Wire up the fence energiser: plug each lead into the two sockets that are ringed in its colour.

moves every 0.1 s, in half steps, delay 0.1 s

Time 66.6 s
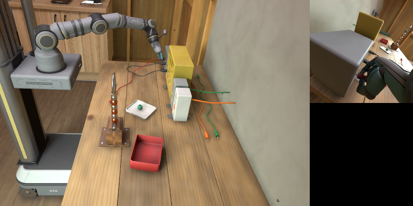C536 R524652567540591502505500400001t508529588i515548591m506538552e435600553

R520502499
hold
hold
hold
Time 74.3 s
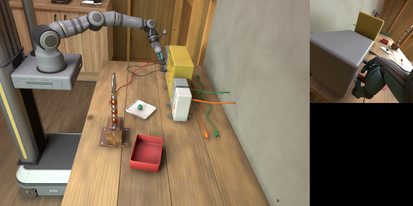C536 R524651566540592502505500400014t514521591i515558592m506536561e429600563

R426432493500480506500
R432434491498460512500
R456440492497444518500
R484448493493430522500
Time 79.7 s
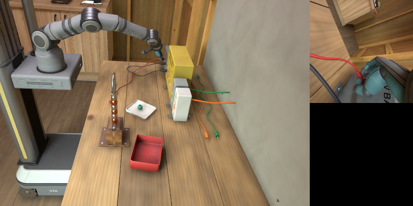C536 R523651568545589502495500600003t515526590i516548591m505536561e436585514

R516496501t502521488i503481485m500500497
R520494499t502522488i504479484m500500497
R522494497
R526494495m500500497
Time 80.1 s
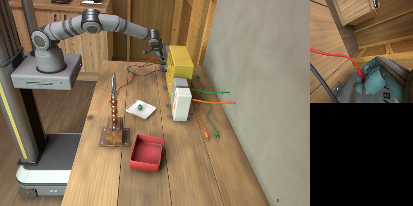C536 R524651568545589503494500600001t517528589i516548591m505536558e437586515

R528496493
R528496493
R526496493t499520488i504479484m500500498
hold
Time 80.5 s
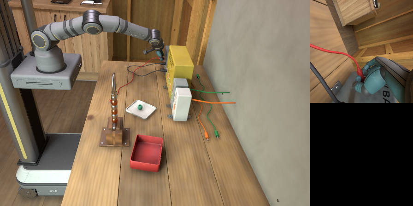C536 R525651568545589503494500600001t519529588i516548592m505536556e438588516

hold
Rm500501498
hold
Rt499518490i504480485
R510496496t498516492i503483488
R504496498t498514494i503484490
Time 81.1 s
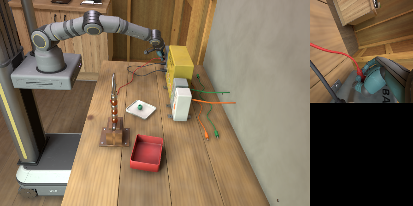C536 R526651568545589503494500600001t519529588i516548592m505537553e438589516

R498496498t497512495i502486491
R494498500t498509497i502489494
R494498500t500503499i501496498
R496496500t501500499i500500499
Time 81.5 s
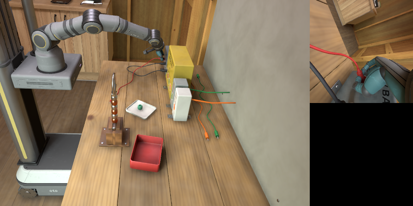C536 R525651568546589502494500600002t518528589i515548592m505538553e437587516

Rt501499499i500501500
Rt501499499i500501499
R498498500t501498499i500502499
Rt500496501i500506499m500500502
Rt497495502i499506500m500499505
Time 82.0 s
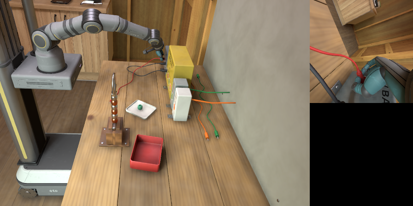C536 R525651568545589502495500600006t519526589i515551592m505538553e437586515

Rt496496501i499504500m500500505
Rt496500500m500500505
Rt498502500m500500505
hold
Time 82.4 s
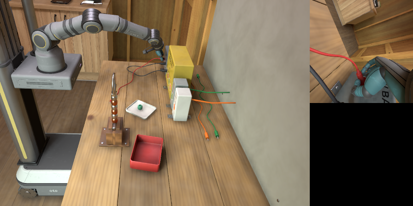C536 R525651568545589502495500600013t516521590i515556592m505537558e437586515

Rm500500503
hold
Rm500500501
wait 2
R490482498t499497500i499502500
R476464495
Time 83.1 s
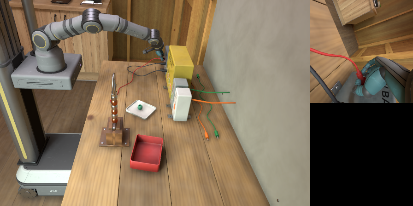C536 R525651568545589502495500600010t515524590i514556592m505537562e437586515

R445450484500506500500i500502500
R417448465500516500500
R415466425500536498500
R428488387500554498500
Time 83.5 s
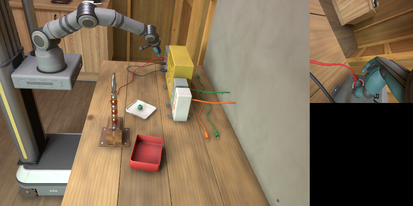C536 R518645567546589501498500600014t514521590i514558592m505537562e431577512

R447506360500568500500
R458514350500576500500
R458516348500578500500
R456516348498580500500
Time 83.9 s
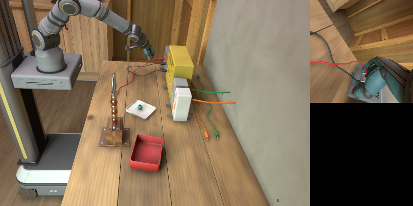C536 R508643547545588486530500595014t514521590i514558592m505537562e416564505

R448516350498580500500
R444516352498580500500
R436516355498582498500
R429516359496582498500
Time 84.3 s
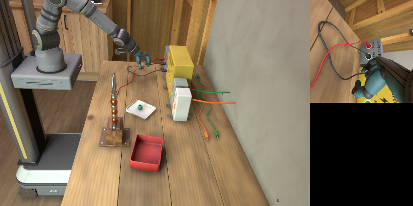C536 R499646523535588468568500574014t514521590i514558592m505537562e405557506

R423516363496580500500
R419514365496580500500e464480541
R415514365498580500500
R411516366496580500500
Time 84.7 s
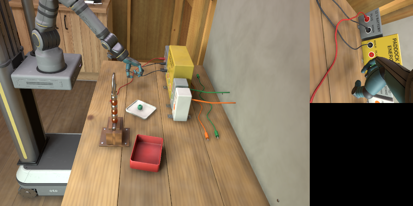C536 R487649501518588455593500537014t514521590i514558592m505537562e399552513

R409516370496578502500
R411516378496574502500
R426514401498562502500
R445510426498546502500
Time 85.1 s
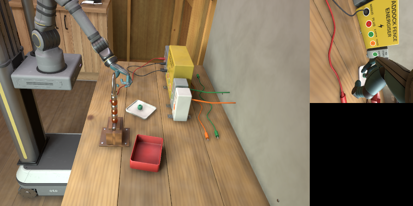C536 R471651480498587451600500495014t514521590i514558592m505537562e395551515

R470506457498528502500
hold
R496502494
hold
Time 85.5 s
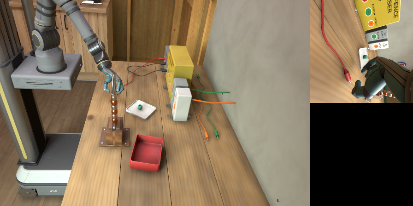C536 R464652470487586451597500474014t514521590i514558592m505537562e395551514

R500500500
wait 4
R502500500
hold
hold
R504516502502504500500
R506534502502506498500
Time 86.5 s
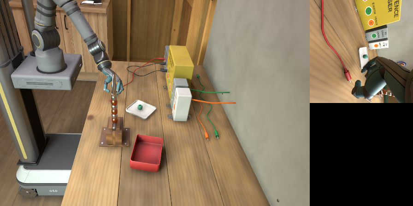C536 R463652470487586451597500474014t514521590i514558592m505537562e395551514

R506550502502508498500
R504556502t500503500i500497500
R502546502500504500500t500505500i500495500
R502534500
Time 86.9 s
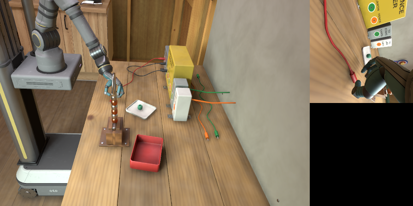C536 R464659471486587453596500470014t514521590i514558592m505537562e400553510

R502518500i501495500
Ri501495500
Rt501501500i501495500
Rt500502500i500495500
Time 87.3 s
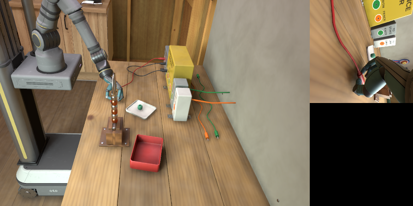C536 R464663471485587452595500470006t514525590i515552592m505537562e404555508

Rt501501500i500499500
Rt500502498i500497498m500500499
R498502498t501506496i502493496m500500497
R496504498t501508496i502492495
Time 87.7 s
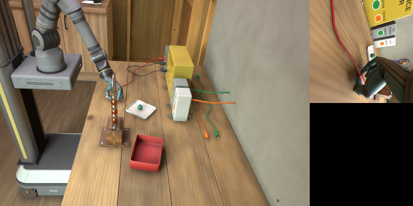C536 R464663471485587452595500470004t515526591i515550592m505537562e404555508

R496502498498500502500t501504499i501496498m500500497
Rt500504499i500495498m500500497
Rt500505498i500494498
Rt501507498i501493498m500500497
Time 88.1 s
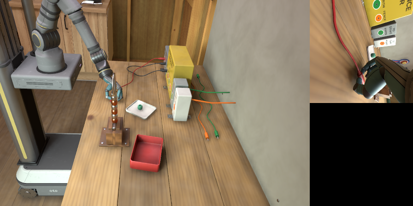C536 R464663471485586452595500470003t515527590i516549591m505537558e404555508

Rt501508497i502492497
Rt501509497i502491496m500500498
R500500500t501510496i502490495m500500498
R502484502500498500500i501490494m500500498
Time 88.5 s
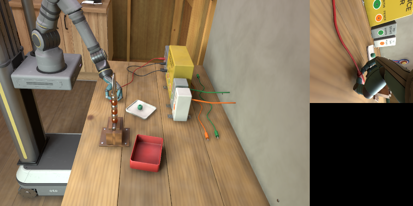C536 R464663471485586452595500470003t515527590i517549591m505537556e404555508

R504466506500494502500t501511495i500489494
R517450523496478506500m500501498
R530444543494460512500t502507497i498492496
R542450562489444516500t502504499i498495497
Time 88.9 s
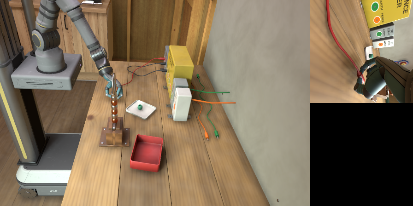C536 R464659471485586451596501473002t514528589i518548592m505537553e401553511

R547460570485436515500
R549466574483432515500
R551470576481432513500
R549472576480432511500
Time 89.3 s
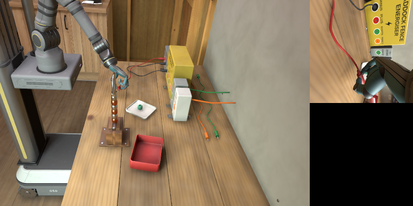C536 R472652481496581442600508504003t515527590i515549592m505538552e397551516

R549472574480430509500t501506498i501494497
R549474572480430507500t501505498
R551476570482430505500
R555482568488430504500t500507497i501493496
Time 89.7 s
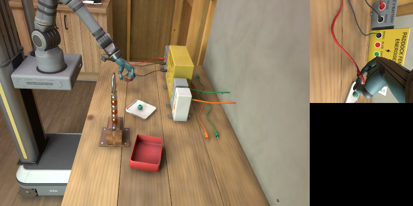C536 R480647493515574435590517540004t515527590i515548592m505538552e396551518

R560490562498430504500t500506498i501494497
R566498553508430504500
R572502543518430505500t501507497i502493496
R577504537524432507500t501508497i502492496e545560374
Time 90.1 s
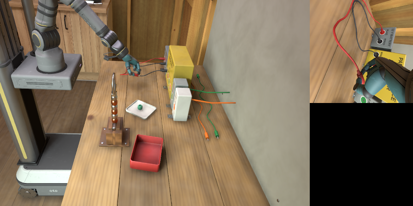C536 R490645503537572442568522570003t515527590i515548592m505538552e398552513

R581504531528434509500t501509496i502491495e556574388
R581508531530434511500t501510496i501489494e571584415
R581514531527434515500t501511495i501489493e587594435
R581518531525434519500t501509496i500490494e600606460
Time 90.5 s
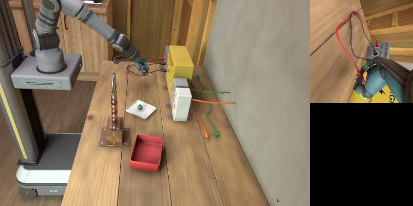C536 R503646510550581469537513592003t515527590i517548592m505538552e406562495

R579520529521438521500t502511495i501489493e609616486
R571522523517452517500
R559522516510468512500
R540514510506482506500
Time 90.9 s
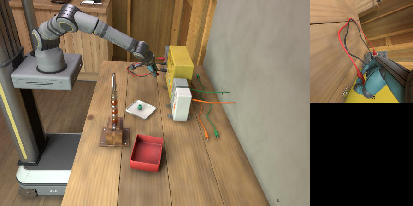C536 R516650516547588497502502600003t515527590i515548592m505538552e422579490

R522508503
Rt501509496i502490494
Rt500506498i501494497
Rt501505498i501495497
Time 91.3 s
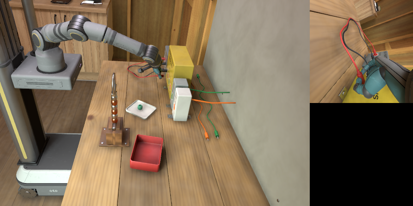C536 R521652517545589503494500600003t515527590i515548592m505538552e429588492

hold
hold
R500498500
hold
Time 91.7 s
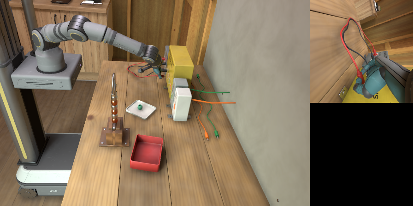C536 R521652517545589503495500600003t515527590i515548592m505538552e429588492

R498498500
hold
hold
R500498500
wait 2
R504496500500498500500
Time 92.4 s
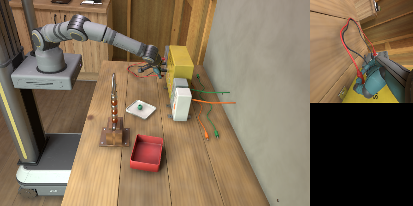C536 R521651517545589503495500600003t515527590i515548592m505538552e429587492

R508494500500494500500t500505499i501494497
R512494500
R514496501
R516498501
